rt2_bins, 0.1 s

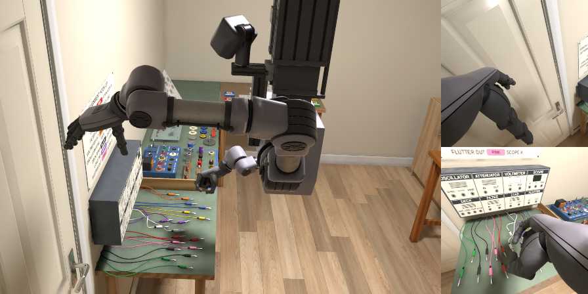R 273 -310 1039, 23 49 -84, 81 -57 -11, 7, tips 16 31 109, 22 62 109, 5 44 75, -11 40 66, -27 38 60. L 503 367 1621, 13 -18 -98, -98 15 -16, 96, tips 15 12 123, 26 -105 124, 5 -106 125, -16 -106 122, -40 -102 103. Base. Camera 230 1273 2103, -1 -89 -47, -100 -1 4

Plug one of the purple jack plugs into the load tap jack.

0 128 128 128 128 128 128 237 128 128 128 128 128 128 128 128 128 128 128 128 128 128 128 128 128 128 128 128 128 0 128 128 128 128 128 128 128 128 128 128 128 128 128 128 128 128 127 128
